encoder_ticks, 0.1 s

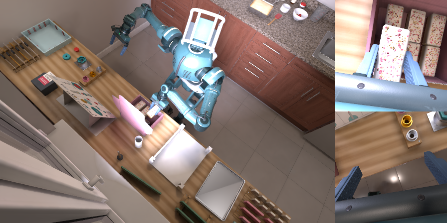R joints 99 99 -72 130 -91 83 31, 373 -397 272, 55 1 -83, 1 -100 0, 110. L joints 90 33 -89 125 -117 94 98, 425 93 147, 46 5 -89, 12 -99 1, 43. Torso joints 374. Base. Camera 874 502 1357, -38 -26 -89, -75 65 14
3176,3178,1230,3532,1016,2988,2402,110,3072,2429,1030,3474,719,3116,3160,43,374,0,0,2048

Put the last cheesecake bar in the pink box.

3176,3177,1231,3533,1016,2990,2405,110,3072,2431,1030,3475,719,3116,3159,40,374,-5,-13,2059
